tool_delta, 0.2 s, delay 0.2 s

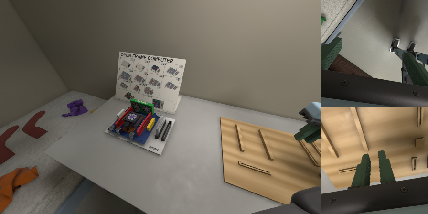R 475 309 199, 0 100 0, 93 0 -36, 16. L -491 342 55, 1 100 -1, 99 0 17, 110. Base. Camera 445, 0 66 75, 100 0 0

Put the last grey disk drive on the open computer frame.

R523603498500500499500 L500500500500500500500 B500500500
